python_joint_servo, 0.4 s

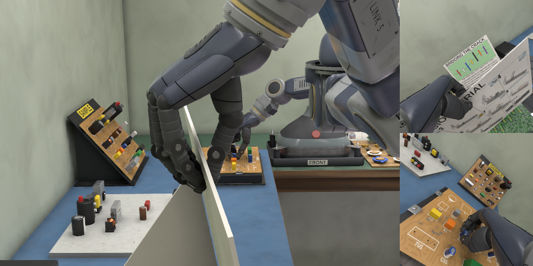R joints 95 79 -100 81 110 -42 -44, 451 -489 54, 11 3 -99, 95 28 12, 1, tips 15 39 124, 24 58 125, 6 53 124, -10 43 56, -22 42 51. L joints 104 102 -40 34 85 -110 -45, 167 716 376, -3 -10 -99, -97 -24 5, 0, tips 15 -39 124, 20 -52 125, 5 -50 124, -12 -48 121, -28 -50 109. Torso joints 535. Base. Camera 7 1209 531, 30 -93 -22, -95 -30 -3
right.servo_j([1.663, 1.375, -1.748, 1.416, 1.919, -0.740, -0.774])
right.gripper.move(0.001)
right.move_thumb(0.015, 0.039, 0.124)
right.move_index(0.024, 0.058, 0.125)
right.move_middle(0.006, 0.053, 0.124)
right.move_ring(-0.010, 0.043, 0.056)
right.move_little(-0.022, 0.042, 0.051)
left.servo_j([1.814, 1.774, -0.691, 0.597, 1.485, -1.917, -0.792])
left.gripper.move(0.000)
left.move_thumb(0.015, -0.039, 0.124)
left.move_index(0.020, -0.052, 0.125)
left.move_middle(0.005, -0.050, 0.124)
left.move_ring(-0.012, -0.048, 0.121)
left.move_little(-0.028, -0.050, 0.109)
torso.move(0.535)
base.move(0.000, 0.000, 0.000)

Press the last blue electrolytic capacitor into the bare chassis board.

right.servo_j([1.656, 1.403, -1.763, 1.421, 1.942, -0.736, -0.767])
right.gripper.move(0.000)
right.move_thumb(0.017, 0.053, 0.119)
right.move_index(0.022, 0.050, 0.123)
right.move_middle(0.006, 0.048, 0.122)
right.move_ring(-0.010, 0.044, 0.056)
right.move_little(-0.022, 0.042, 0.050)
left.servo_j([1.810, 1.781, -0.691, 0.585, 1.485, -1.919, -0.796])
left.move_thumb(0.018, -0.073, 0.105)
left.move_index(0.019, -0.028, 0.111)
left.move_middle(0.005, -0.041, 0.119)
left.move_ring(-0.012, -0.044, 0.120)
torso.move(0.534)
